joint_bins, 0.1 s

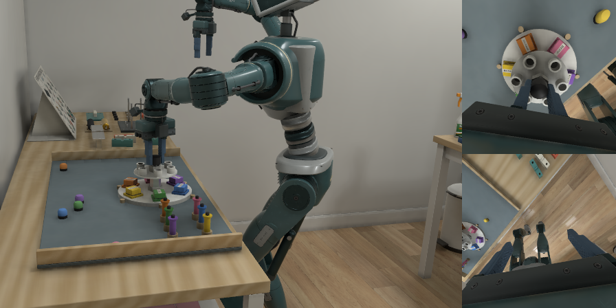R joints 138 42 -108 106 -53 96 -120, 378 -174 389, 0 0 -100, 0 -100 0, 110. L joints 80 86 -91 128 -97 82 -168, 322 349 118, 0 0 -100, -52 -85 0, 31. Torso joints 403. Base. Camera -330 1688 557, 29 -92 -27, -95 -31 4

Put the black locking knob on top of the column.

128 128 128 128 128 128 128 255 128 128 128 128 128 128 128 107 128 128 128 128
